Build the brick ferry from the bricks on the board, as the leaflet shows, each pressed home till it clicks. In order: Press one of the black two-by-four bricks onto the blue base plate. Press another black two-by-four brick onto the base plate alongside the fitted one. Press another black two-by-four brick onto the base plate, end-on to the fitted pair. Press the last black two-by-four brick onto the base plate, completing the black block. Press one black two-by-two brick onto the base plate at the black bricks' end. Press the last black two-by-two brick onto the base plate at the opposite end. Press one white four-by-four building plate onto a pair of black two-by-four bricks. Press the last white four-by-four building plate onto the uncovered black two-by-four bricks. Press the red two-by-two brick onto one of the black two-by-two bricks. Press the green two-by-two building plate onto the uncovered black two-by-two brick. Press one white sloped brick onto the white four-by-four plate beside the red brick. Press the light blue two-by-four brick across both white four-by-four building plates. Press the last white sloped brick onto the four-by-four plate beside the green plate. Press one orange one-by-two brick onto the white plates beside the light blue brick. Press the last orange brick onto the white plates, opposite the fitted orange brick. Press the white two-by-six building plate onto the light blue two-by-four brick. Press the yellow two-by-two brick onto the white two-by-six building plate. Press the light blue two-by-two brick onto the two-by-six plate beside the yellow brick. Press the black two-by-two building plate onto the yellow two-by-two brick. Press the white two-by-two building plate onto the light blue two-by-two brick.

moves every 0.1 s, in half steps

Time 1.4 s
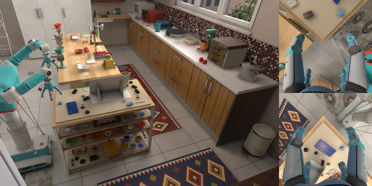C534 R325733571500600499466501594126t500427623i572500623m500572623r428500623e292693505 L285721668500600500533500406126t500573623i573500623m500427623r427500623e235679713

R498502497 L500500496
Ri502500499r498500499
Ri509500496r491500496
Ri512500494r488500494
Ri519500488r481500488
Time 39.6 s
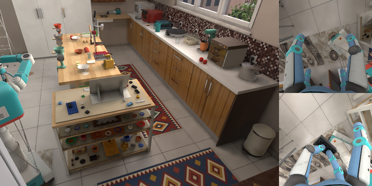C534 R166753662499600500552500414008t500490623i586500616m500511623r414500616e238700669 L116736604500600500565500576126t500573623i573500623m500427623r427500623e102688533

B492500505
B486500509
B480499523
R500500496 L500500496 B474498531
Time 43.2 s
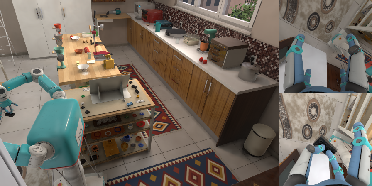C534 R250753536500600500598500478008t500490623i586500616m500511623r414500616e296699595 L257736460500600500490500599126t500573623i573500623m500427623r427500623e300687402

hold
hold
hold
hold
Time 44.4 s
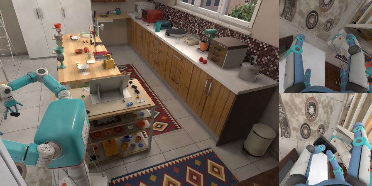C534 R262753538500600499598500479008t500490623i586500616m500511623r414500616e308699596 L270736462500600500490500599126t500573623i573500623m500427623r427500623e312687403

B448502483
B441503481
B436503479
B433503478
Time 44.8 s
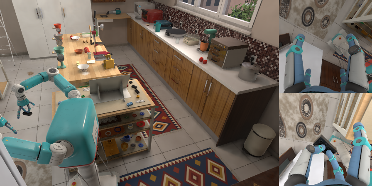C534 R288753543500600499597500477008t500490623i586500616m500511623r414500616e337698602 L293736466500600500491500600126t500573623i573500623m500427623r427500623e337685405

R507498496 B431504477
B431505484
R511504512 B432504488
B434503490
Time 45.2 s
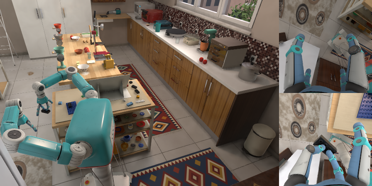C534 R321752550499600500596500472008t500490623i586500616m500511623r414500616e374698609 L323735473500600500497500600126t500573623i573500623m500427623r427500623e362685412

R499504503 B438502492
L500504500 B442501495
L485510483 B448500497
B456500496
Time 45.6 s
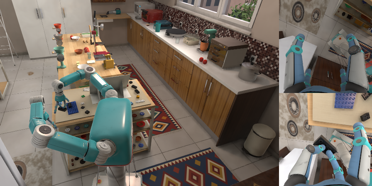C534 R352750553498600500595502470008t500490623i586500616m500511623r414500616e399699608 L352733477498600500499500600126t500573623i573500623m500427623r427500623e384687415

R471522505 B465501496
L503498505 B474501496
B483500499
hold
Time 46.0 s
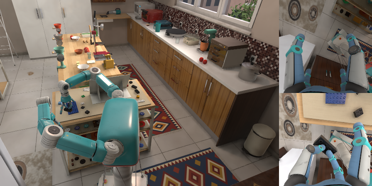C534 R362752555499600500595501468008t500490623i586500616m500511623r414500616e411699607 L361735479499600500500500600126t500573623i573500623m500427623r427500623e395688416

hold
hold
hold
hold
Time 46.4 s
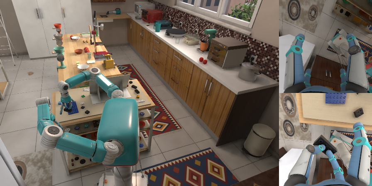C534 R361753555499600500595500468008t500490623i586500616m500511623r414500616e411699607 L360735479500600500500500600126t500573623i573500623m500427623r427500623e395688416

hold
hold
hold
R501500509500506500500
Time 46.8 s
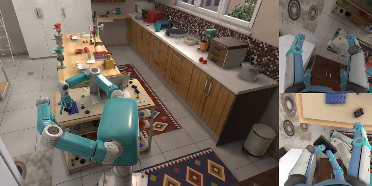C534 R361753555500600499595500468008t500490623i586500616m500511623r414500616e411699607 L360736479500600500500500600126t500573623i573500623m500427623r427500623e395688416

R496502521500512500500
R491502540500520500500
R488502558500526500500
R485500574500526500500
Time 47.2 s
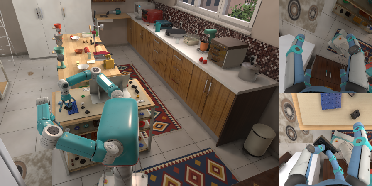C534 R359753563500600500590500456008t500490623i586500616m500511623r414500616e414700610 L360736479500600500500500600126t500573623i573500623m500427623r427500623e395688416

R481502583500526500500
R480510585501528502500
R481522587501528502500
R480542585500526500500
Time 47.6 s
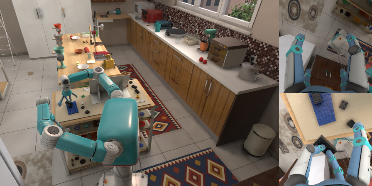C534 R355755581499600500579501438008t500490623i586500616m500511623r414500616e419702616 L360736479500600500500500600126t500573623i573500623m500427623r427500623e395688416

R480560585500526500500
R479568586501528502500
R481566587501528502500
R481566587500528500500
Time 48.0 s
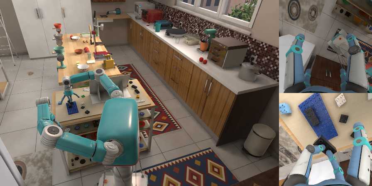C534 R350768600499600500564501424008t500490623i586500616m500511623r414500616e420708618 L360736479500600500500500600126t500573623i573500623m500427623r427500623e395688416

R479566584500528500500e489526497
R481558576501526502500e488522495
R486544564501526502500
R492528546501520502500
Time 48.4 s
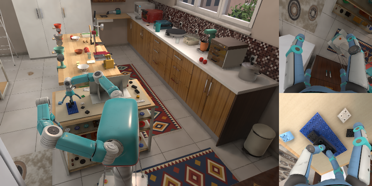C534 R346780617499600500548501412008t500490623i586500616m500511623r414500616e418714618 L360736479500600500500500600126t500573623i573500623m500427623r427500623e395688416

R495518528500512500500
R498508513500506500500
hold
hold
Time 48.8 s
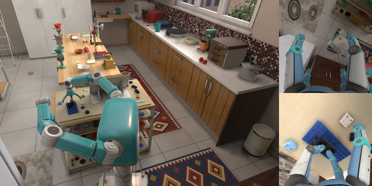C534 R345783621499600500542501409008t500490623i586500616m500511623r414500616e417716617 L360736479500600500500500600126t500573623i573500623m500427623r427500623e395688416

R502500499
hold
hold
R501500497
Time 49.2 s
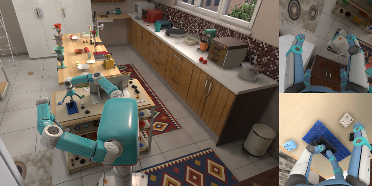C534 R345783621499600500542501409008t500490623i586500616m500511623r414500616e417716617 L360736479500600500500500600126t500573623i573500623m500427623r427500623e395688416

R501498497
hold
hold
hold
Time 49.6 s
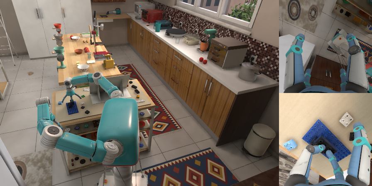C534 R345782620499600500542501409008t500490623i586500616m500511623r414500616e417715617 L360736479500600500500500600126t500573623i573500623m500427623r427500623e395688416

R504502502
R506502506
R505510509502500499500
R504520507
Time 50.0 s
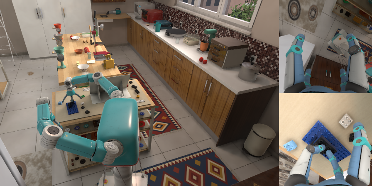C534 R346783622499600501542501409008t500490623i586500616m500511623r414500616e417716617 L360736479500600500500500600126t500573623i573500623m500427623r427500623e395688416

R502528503
R501530502
R502524499
R501516497
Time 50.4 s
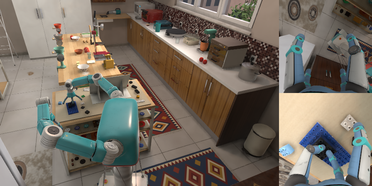C534 R346788622500600501542501409008t500490623i586500616m500511623r414500616e416718617 L360736479500600500500500600126t500573623i573500623m500427623r427500623e395688416

hold
hold
hold
hold
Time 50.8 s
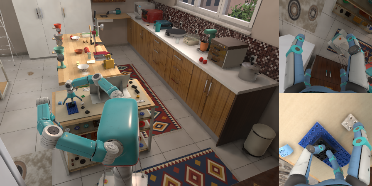C534 R346789622500600501542501409008t500490623i586500616m500511623r414500616e416719617 L360736479500600500500500600126t500573623i573500623m500427623r427500623e395688416

hold
R503500501
hold
hold
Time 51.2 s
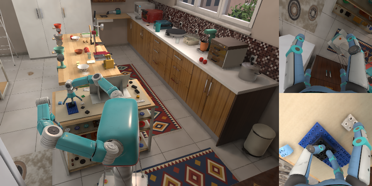C534 R346789622500600501542501409008t500490623i586500616m500511623r414500616e416719617 L360736479500600500500500600126t500573623i573500623m500427623r427500623e395688416

hold
hold
R500502500499500498500
hold
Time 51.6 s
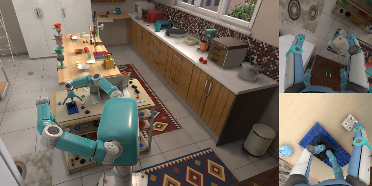C534 R346789622500600501542501409008t500490623i586500616m500511623r414500616e416719617 L360736479500600500500500600126t500573623i573500623m500427623r427500623e395688416

R502504499
R502506499
R502508499
R502516499
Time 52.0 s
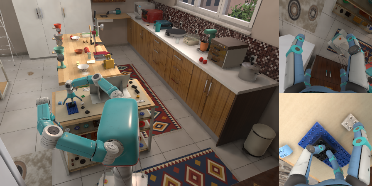C534 R346790622500600501542500409008t500490623i586500616m500511623r414500616e416719617 L360736479500600500500500600126t500573623i573500623m500427623r427500623e395688416

R502528499
R503534501500500500500
R503536501t500504499i499500501m500493498r500500501
R503534501t500505498i498500501m500492497r502500501
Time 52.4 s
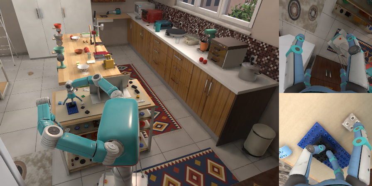C534 R346791622499600501542501409008t500490622i586500616m500512622r414500616e416720617 L360735478500600500500500600126t500573623i573500623m500427623r427500623e395688416

Rt500505498i497500502m500491497r504500502
R500532500t500506498i496500502
Ri497500502r504500502
Ri497500502
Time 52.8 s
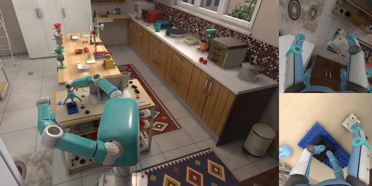C534 R346791622499600501542501409008t500491622i582500618m500512622r418500618e416720616 L360735478500600500500500600126t500573623i573500623m500427623r427500623e395688416

hold
R502524499t500503499i503500499m500493498r497500499
R502516499t500497500i509500494m500500499r489500494
R502508499t500494500i511500493m500504500r488500492
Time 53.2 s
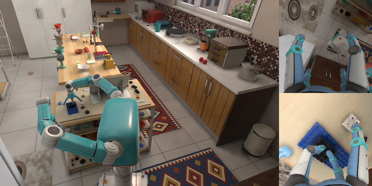C534 R346791622499600501542501409008t500490623i584500617m500512622r415500617e416720617 L360736479500600500500500600126t500573623i573500623m500427623r427500623e395688416

R502500499t500493501i511500492m500505501r490500492
R500494500t500493502i508500493m500505502r496500496
R503488501t500494501r497500498
R509482495t500499500m500501500
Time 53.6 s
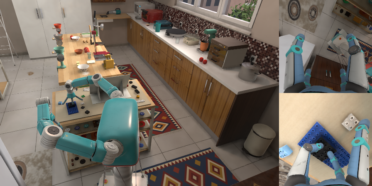C534 R346790622500600501542501409020t500483623i594500611m500516623r409500613e416719617 L360736479500600500500500600126t500573623i573500623m500427623r427500623e395688416

R518472487500498500500t500502499m500499499r495500495
R533462474t500506498i502500498m500493497r497500497
R548454463500498500500t500502500i503500497m500499500r497500497
R560450451500496500500t500502499m500496498r499500499
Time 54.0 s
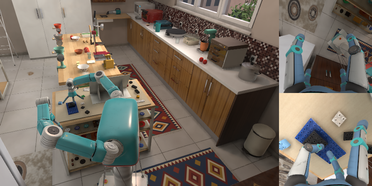C534 R352782616500600501543501410013t500486622i592500612m500513622r405500609e423713621 L360736479500600500500500600126t500573623i573500623m500427623r427500623e395688416

R568450446t500498501m500502501r499500499
R570450445500498500500t500499501
R569454444499496498500
R571466443m500501501
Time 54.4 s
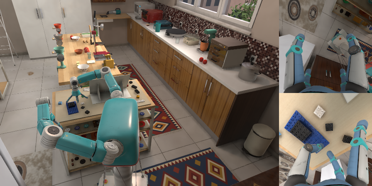C534 R366771604500600501546501411016t500485623i592500612m500514623r404500608e434706626 L360736479500600500500500600126t500573623i573500623m500427623r427500623e395688416

R571480443499496498500
R569492444
R567500445498496501500
R563502449
